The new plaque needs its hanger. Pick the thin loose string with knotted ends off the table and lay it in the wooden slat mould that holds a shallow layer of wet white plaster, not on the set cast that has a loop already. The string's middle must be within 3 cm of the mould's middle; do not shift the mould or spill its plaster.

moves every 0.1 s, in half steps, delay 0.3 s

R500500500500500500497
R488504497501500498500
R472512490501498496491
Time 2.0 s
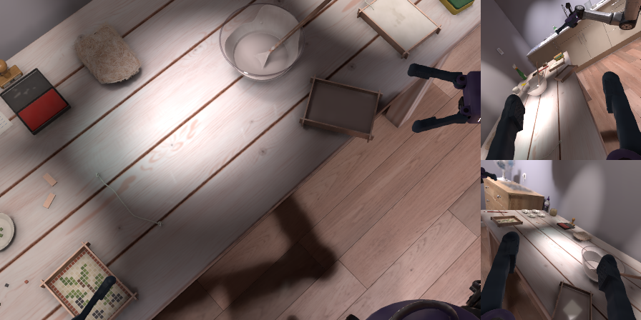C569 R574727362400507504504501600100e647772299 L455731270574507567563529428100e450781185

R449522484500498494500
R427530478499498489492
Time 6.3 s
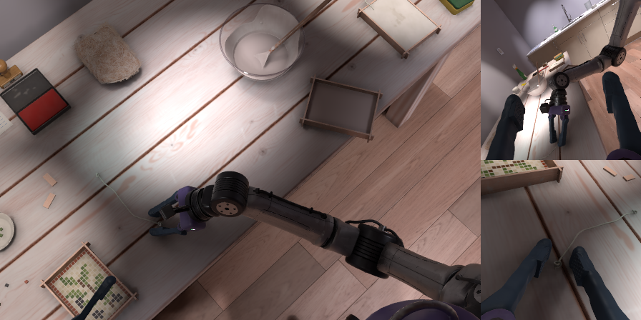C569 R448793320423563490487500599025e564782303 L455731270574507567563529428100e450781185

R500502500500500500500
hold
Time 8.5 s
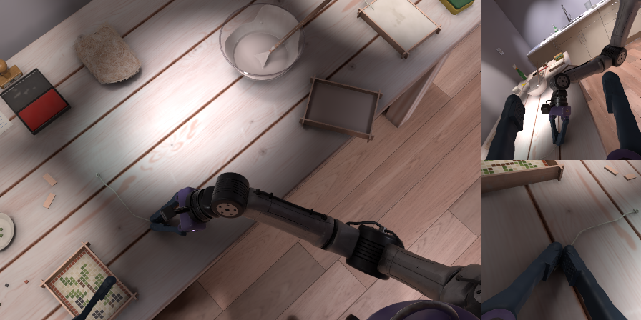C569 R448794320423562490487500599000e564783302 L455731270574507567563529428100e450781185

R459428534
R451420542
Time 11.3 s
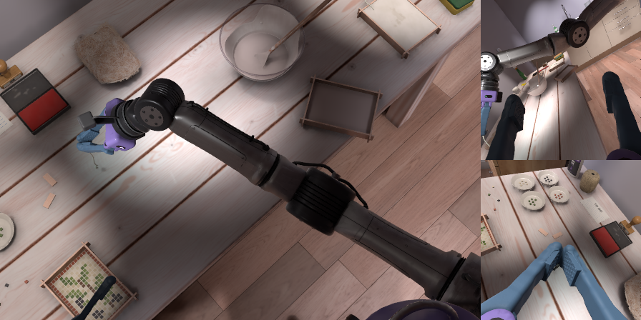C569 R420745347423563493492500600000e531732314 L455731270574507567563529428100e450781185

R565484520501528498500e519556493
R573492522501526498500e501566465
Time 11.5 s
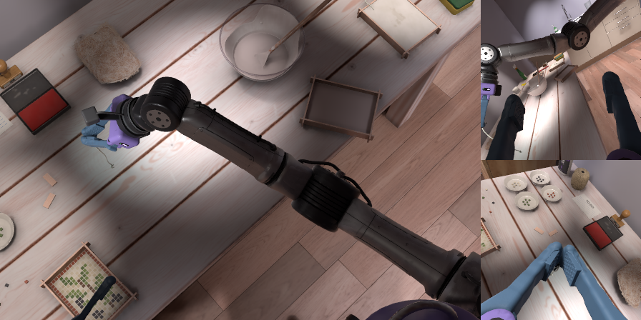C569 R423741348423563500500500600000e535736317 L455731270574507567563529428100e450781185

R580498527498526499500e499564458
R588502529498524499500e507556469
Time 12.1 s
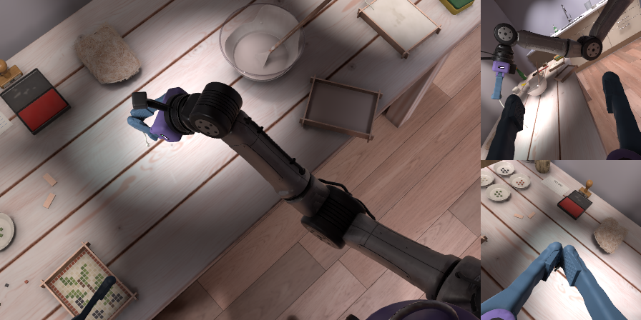C569 R449735356426563525533501595000e540755312 L455731270574507567563529428100e450781185

R594502528499520498500e494522469
R594502528499520498500e503520480
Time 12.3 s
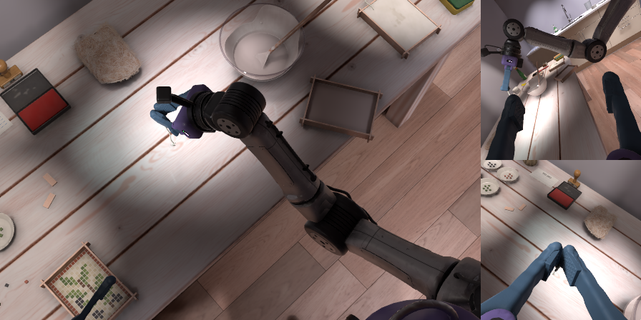C569 R459735359429563531540500592000e542759310 L455731270574507567563529428100e450781185

R594502528501520498500e507516490
R593504530501520498500e507514491
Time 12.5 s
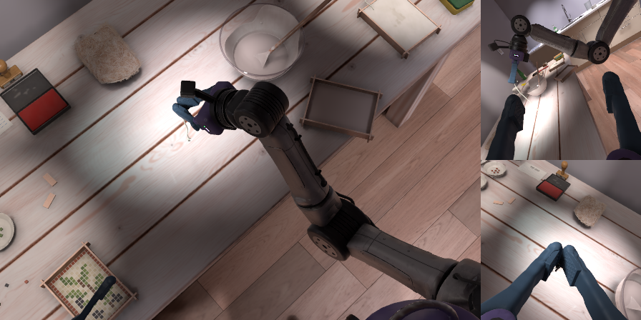C569 R470735363432564536547501588000e543763308 L455731270574507567563529428100e449781185

R592504528499520498500e509512496
R594502528499520498500e503506497
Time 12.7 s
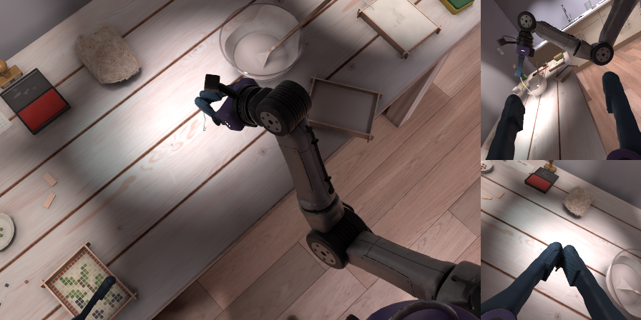C569 R480735366435564541554501584000e544766306 L455731270574507567563529428100e450781185

R594502528499520496500e506504502
R594502528499520496500e528510518
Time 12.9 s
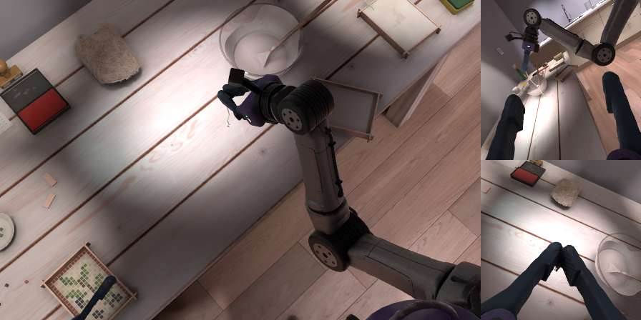C569 R491735369438564546560501580000e545768305 L455731270574507567563529428100e450781185

R594502528501520498500e540512528
R592502528500518500500e535510524
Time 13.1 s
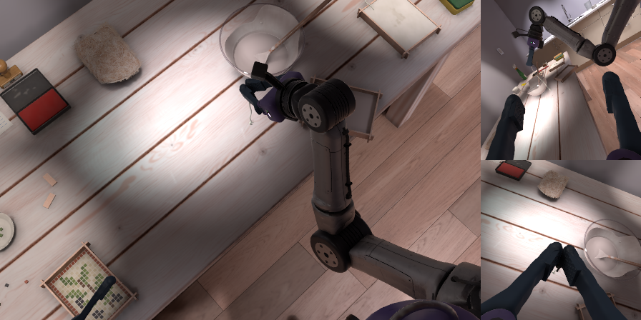C569 R499735372441564550565501576000e545768304 L455731270574507567563529428100e450781185

R586502526498518499500e529506523
R578502524499516498500
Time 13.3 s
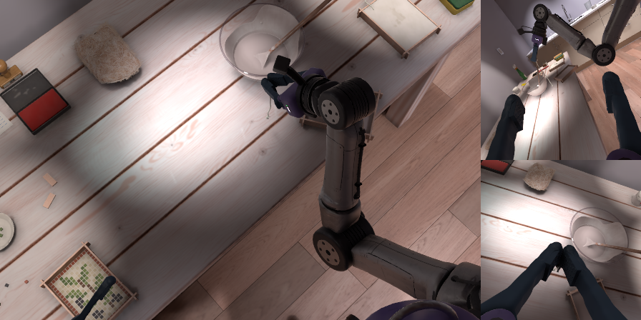C569 R512735376447565555572500569000e548769306 L455731270574507567563529428100e450781185

R569502521501514498500
R554510515501512498500
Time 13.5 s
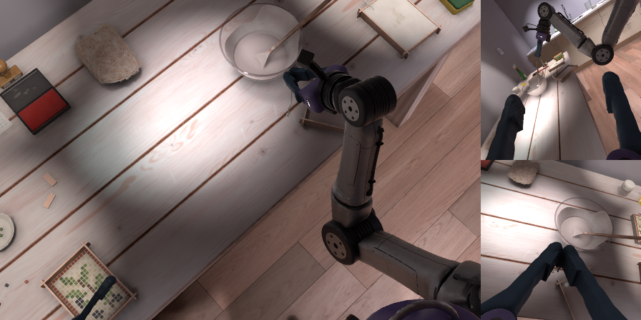C569 R520736378450564558576500565000e552771309 L455731270574507567563529428100e450781185

R542522512501510498500
R529532508500508500500
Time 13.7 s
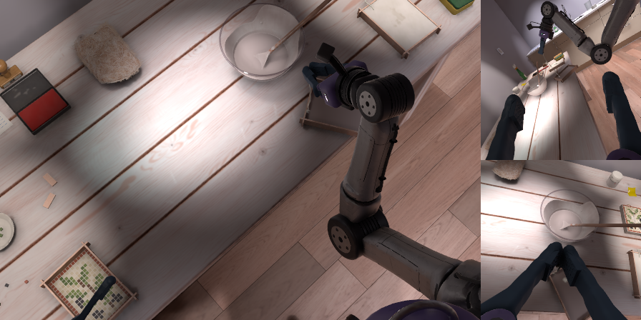C569 R531736382455565561581500559000e555771311 L455731270574507567563529428100e450781185

R519540505
R521548506e525530478
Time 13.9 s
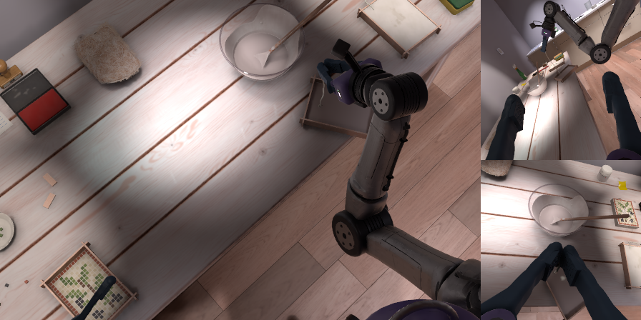C569 R538737384458565563583500555000e557772312 L455731270574507567563529428100e450781185

R528552506e529532477
R533552507e528530475
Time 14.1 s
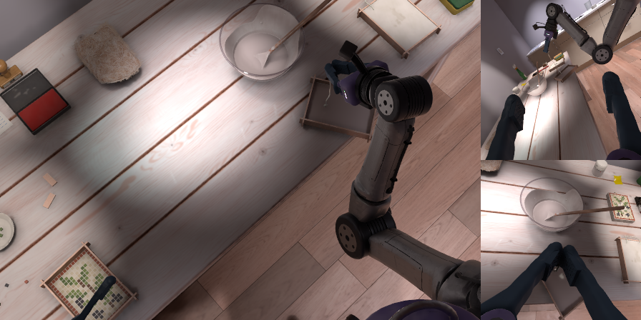C569 R541740385460565565585500553000e559775310 L455731270574507567563529428100e450781185

R534550505e526528474
R532550503e525528472
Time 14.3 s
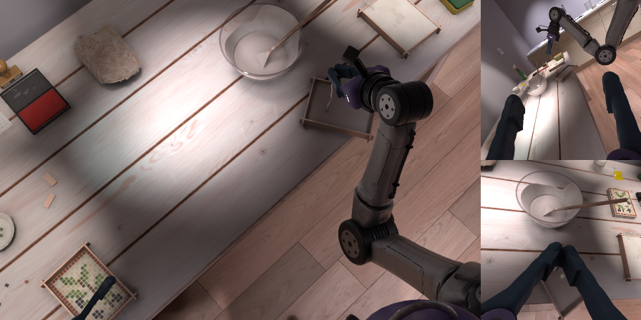C569 R543744385460565565585500552000e562778308 L455731270574507567563529428100e450781185

R531554500e524526467
R530554496e523526463
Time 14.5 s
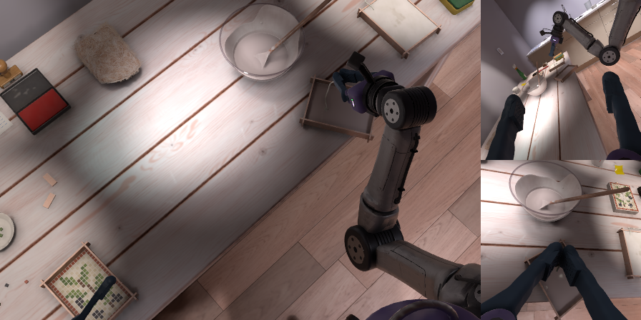C569 R547752386460565565585500552000e565782305 L455731270574507567563529428100e450781185

R527554493e521526462
R525556492e520524460
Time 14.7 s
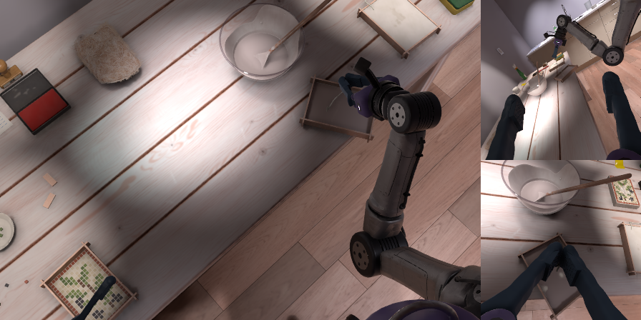C569 R551757387460565565585500552000e568785302 L455731270574507567563529428100e450781185

R521556491e518520457
R517550490e513518460
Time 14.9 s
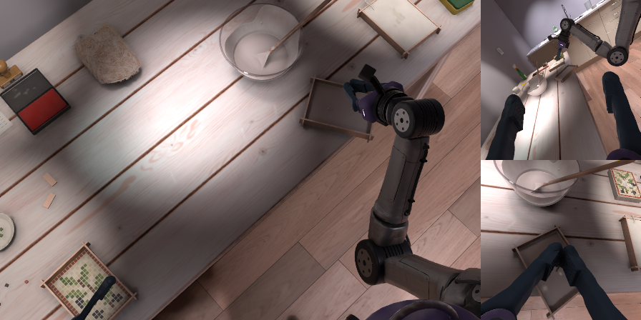C569 R554763386460565565585500552000e570788298 L455731270574507567563529428100e450781185

R511546489e515516463
R508542488e524516465
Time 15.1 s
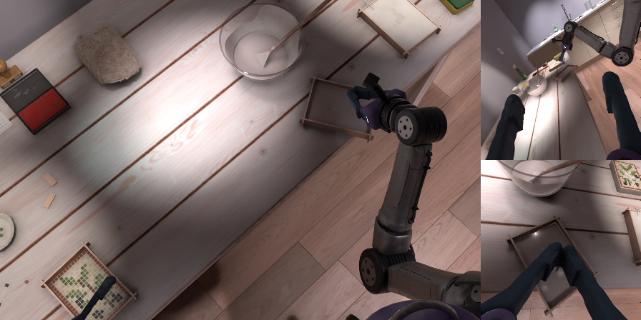C569 R557770386460565565585500552000e573790293 L455731270574507567563529428100e450781185

R506538485e526514466
R502534484e526514466
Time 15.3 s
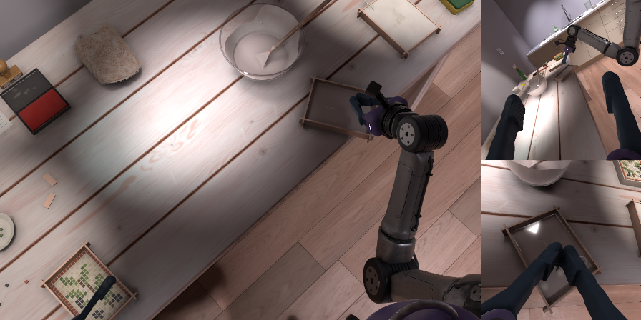C569 R559775384460565565585500552000e574792289 L455731270574507567563529428100e450781185

R499528483e519510468
R499514489e507504481
